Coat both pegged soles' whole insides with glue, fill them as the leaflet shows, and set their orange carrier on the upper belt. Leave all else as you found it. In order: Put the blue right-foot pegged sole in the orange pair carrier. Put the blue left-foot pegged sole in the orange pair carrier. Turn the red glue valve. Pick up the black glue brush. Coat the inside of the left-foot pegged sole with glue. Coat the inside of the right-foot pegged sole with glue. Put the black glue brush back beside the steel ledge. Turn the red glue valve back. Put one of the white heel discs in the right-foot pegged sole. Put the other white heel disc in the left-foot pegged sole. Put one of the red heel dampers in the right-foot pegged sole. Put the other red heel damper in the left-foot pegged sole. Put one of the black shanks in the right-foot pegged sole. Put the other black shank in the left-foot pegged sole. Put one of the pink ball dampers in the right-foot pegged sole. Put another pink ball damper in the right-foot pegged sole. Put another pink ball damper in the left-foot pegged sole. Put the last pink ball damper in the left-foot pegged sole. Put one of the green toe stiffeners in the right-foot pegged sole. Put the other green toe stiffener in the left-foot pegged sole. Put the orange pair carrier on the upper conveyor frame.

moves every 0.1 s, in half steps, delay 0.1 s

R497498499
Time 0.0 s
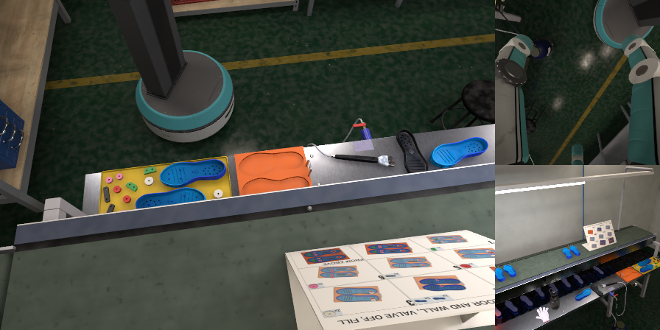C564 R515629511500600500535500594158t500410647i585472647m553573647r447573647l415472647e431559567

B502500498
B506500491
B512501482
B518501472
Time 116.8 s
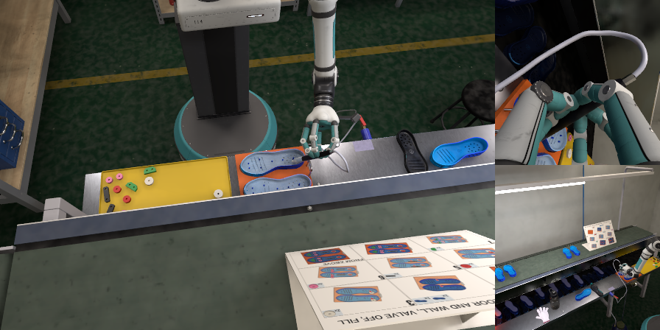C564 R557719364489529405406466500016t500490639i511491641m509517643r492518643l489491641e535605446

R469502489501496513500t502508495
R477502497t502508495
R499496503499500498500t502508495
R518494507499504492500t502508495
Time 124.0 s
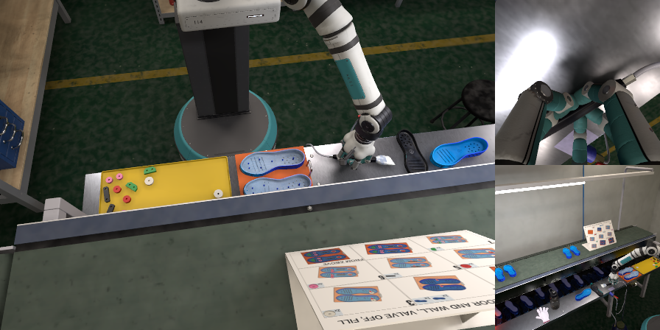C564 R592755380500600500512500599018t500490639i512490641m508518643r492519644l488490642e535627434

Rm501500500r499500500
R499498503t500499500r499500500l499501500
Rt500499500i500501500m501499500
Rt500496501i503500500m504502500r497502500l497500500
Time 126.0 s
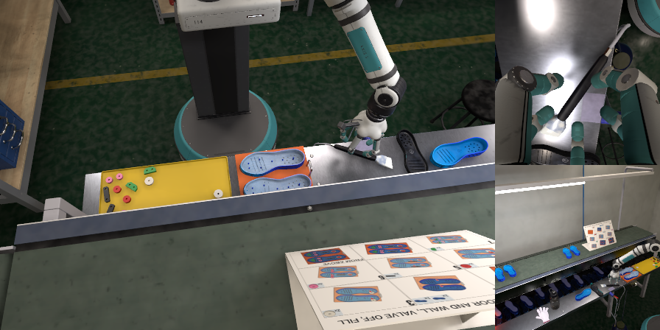C564 R596740388492599489578513561065t500459647i538487647m523532647r476533647l461487647e538614444

R514488533484576498500
R513492534483574496500
R515494535481574495500
R515496535480574494500
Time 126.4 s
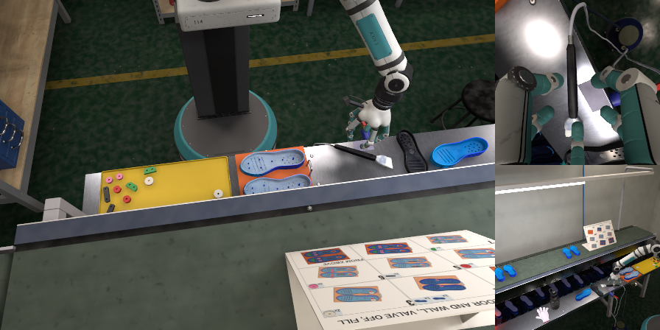C564 R599738394487598483597516516065t500459647i538487647m523532647r476533647l461487647e540613448

R516498537479574492500
R513498536476574491500
R515498535475574489500
R515498535475572489500
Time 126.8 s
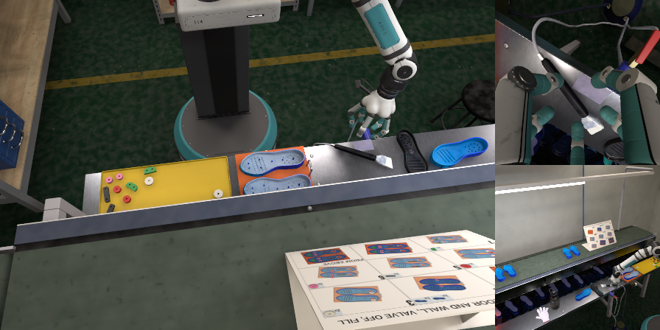C564 R603738401482595475591507460065t500459647i538487647m523532647r476533647l461487647e544613454

R515500535475572487500
R515500535474570485500
R515498535473570483500
R513498536470570482500
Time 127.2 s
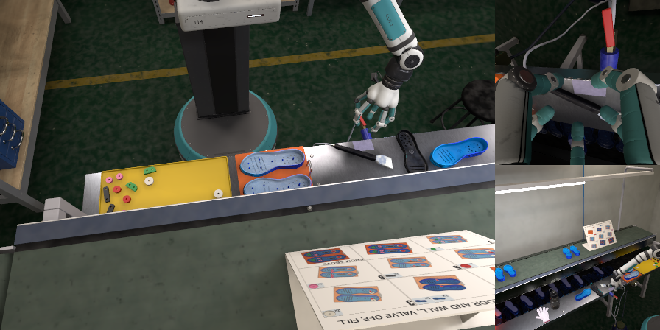C564 R607738409476592468553485416065t500459647i538487647m523532647r476533647l461487647e549616461

R513500536470570481500
R515500535470568481500
R515502535469566479500
R515506535468566477500
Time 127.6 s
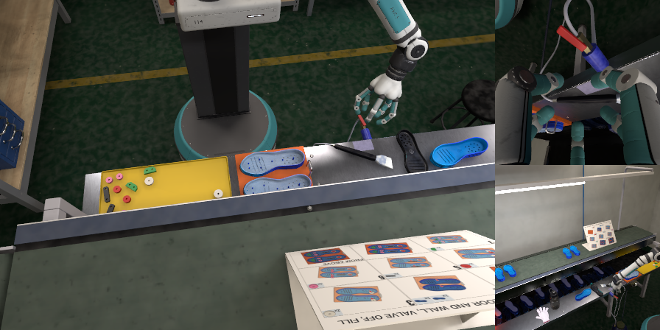C564 R610738415471588462509463407065t500459647i538487647m523532647r476533647l461487647e552619465

R514506533465566476500
R511510530468560477500
R508512523472550482500
R504512514480536485500
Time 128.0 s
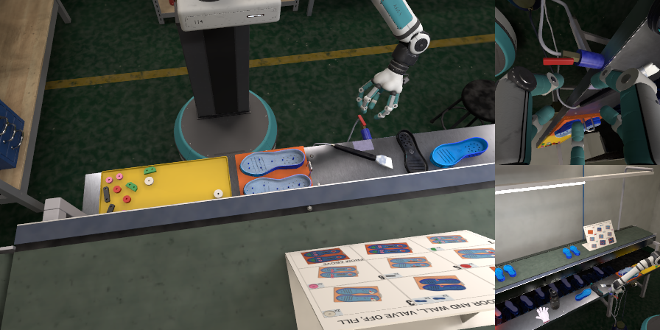C564 R613741422466583456457444429065t500459647i538487647m523532647r476533647l461487647e556627471

R501506506490518491500
hold
hold
hold
hold
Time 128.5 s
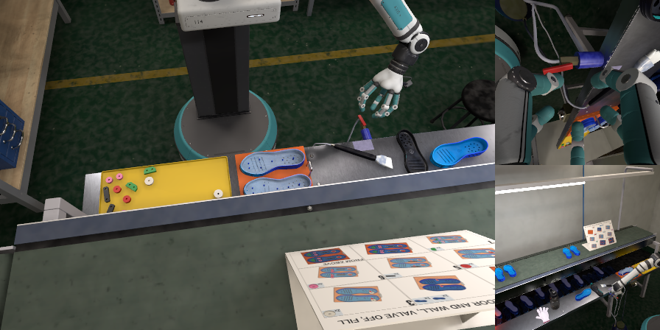C564 R614742423465582455450443435065t500459647i538487647m523532647r476533647l461487647e556629472

hold
R497498499
hold
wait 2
R498526501
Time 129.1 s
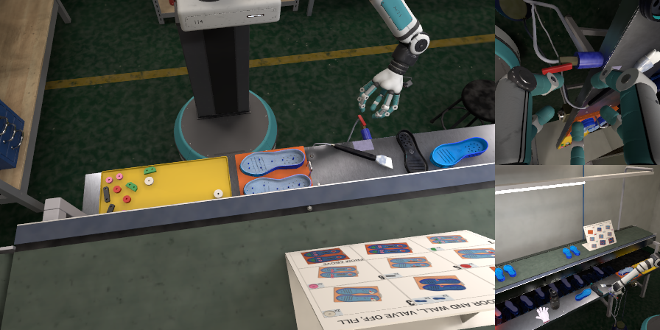C564 R613742422465582455450443435065t500459647i538487647m523532647r476533647l461487647e556629472

R498552501
R496560502
R496546500
R478526499
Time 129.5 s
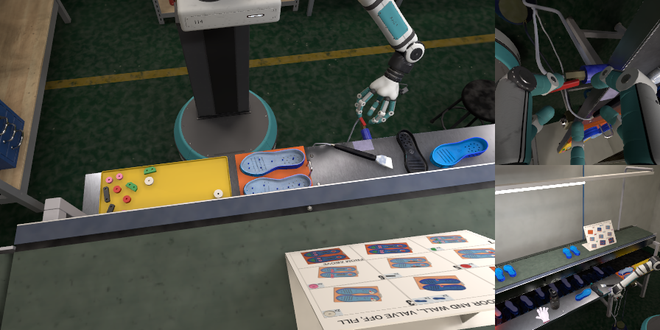C564 R613753422465582455450443435065t500459647i538487647m523532647r476533647l461487647e558638471

R462506497
R463496496
R472496497
R476498495t500502500
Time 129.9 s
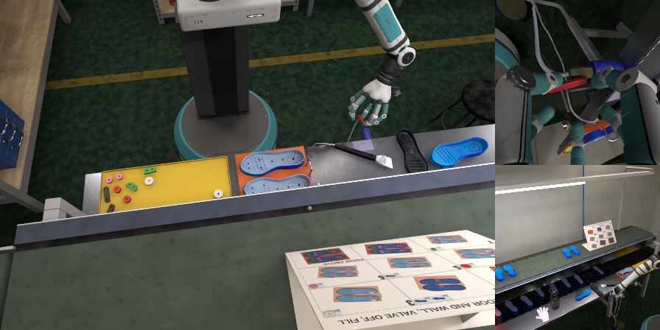C564 R608754421466582455450443435066t500457647i538487647m523532647r477533647l461487647e557634470

R470500491
R467502488t500507499
R465504485t500510499
R465506480t500513498
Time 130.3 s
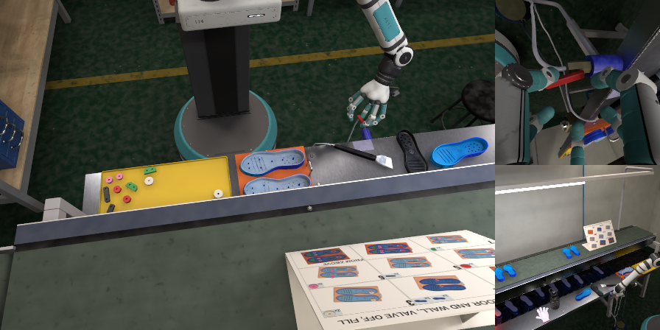C564 R606753420467583455448445435071t500450648i538487647m523532647r477533647l461487647e556629469

R468506477t500516498
R473506473t500518497
R475506467t500520497
R480506465t500522496
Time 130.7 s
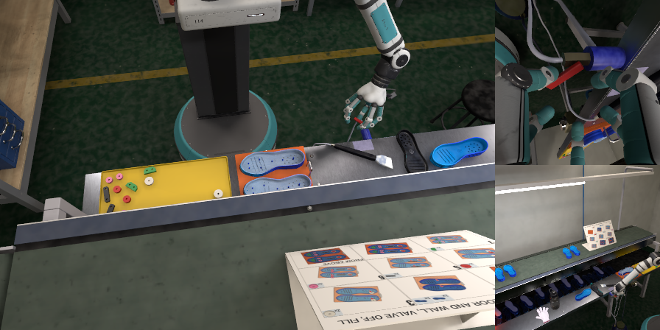C564 R602754417467584456449445434071t500450648i538487647m523532647r477533647l461487647e555628467

R485506465t500523495
R492504466t500524495
R495502469t500523495
Rt500522494
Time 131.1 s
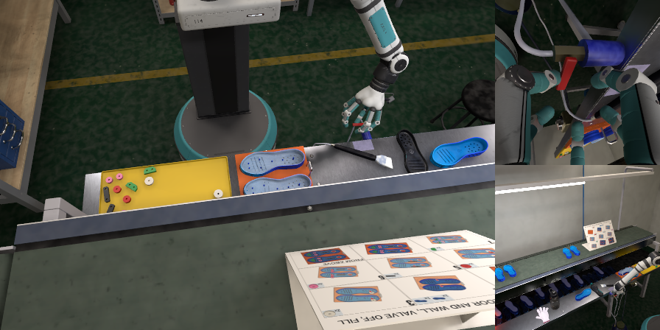C564 R601754414466583456450445433066t500456647i538487647m523532647r477533647l461487647e554629465

Rt500522494
R495496498
R491492515
R491478519t500519494
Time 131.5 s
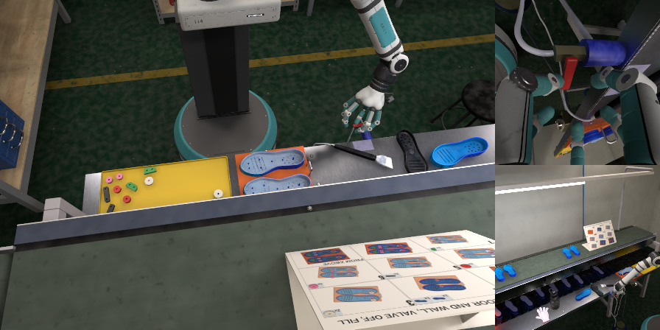C564 R601754415466583456451444433062t500463646i538487647m523532647r477533647l461487647e554629465

R496462515t500511495
R500454509503500497500t500496501
R502454505510498493500t500485505
R503460501518496490500t500484505
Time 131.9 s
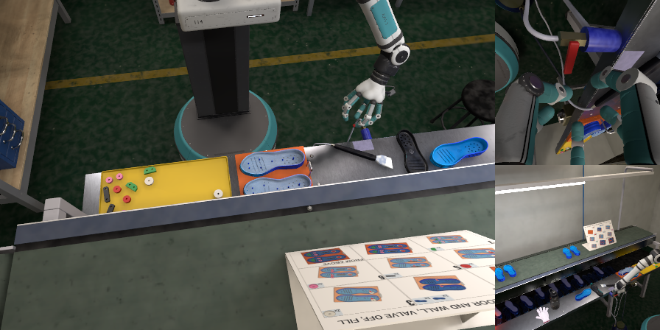C564 R600746417468585458450447432057t500470644i538487647m523532647r477533647l461487647e552619467

R502468499525494487500
R504472498528492483500t500495501
R505474498528492483500t500498500
R505474498528492483500
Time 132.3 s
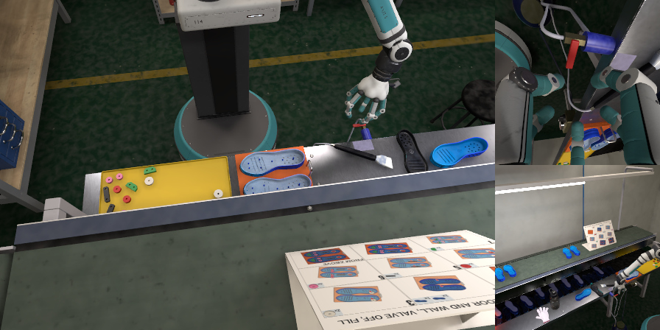C564 R602740418480594473449466421064t500460647i538487647m523532647r477533647l461487647e547610463

R505474498527490482500
R505474498527490482500
R508476499527492482500
R508480499523494483500
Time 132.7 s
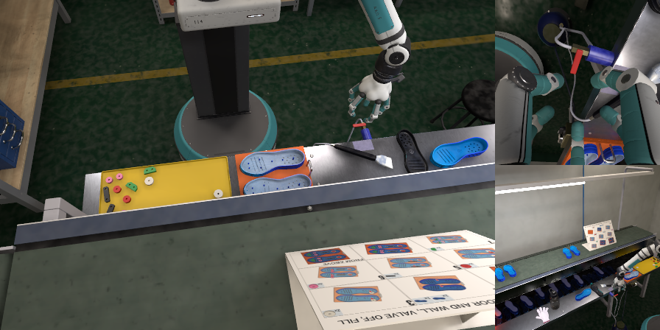C564 R604735418494599492452490413064t500460647i538487647m523532647r477533647l461487647e541604458

R504484498516494486500
R501490502509496492500
hold
hold
